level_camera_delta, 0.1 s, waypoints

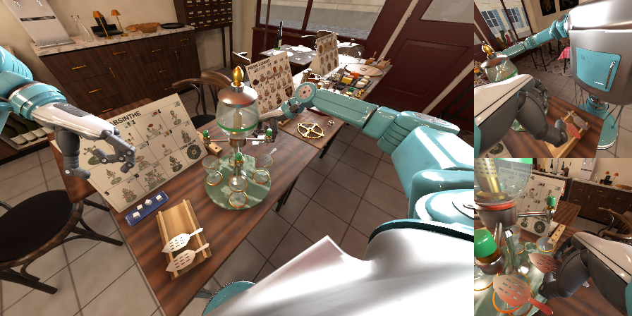R 93 417 471, -26 86 -44, -76 9 64, 22, tips 17 21 107, 17 71 108, 6 45 63. L -249 246 178, 9 88 -47, -98 -1 -21, 34, tips 15 -13 111, 16 -81 111, 6 -43 74. Base. Camera 574, 0 74 67, 100 0 0

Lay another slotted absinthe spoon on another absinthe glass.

R448505520502501500485t500503499i501495498m500500500 L500500500501500499499t500500500i500500500m500500500 B500500500
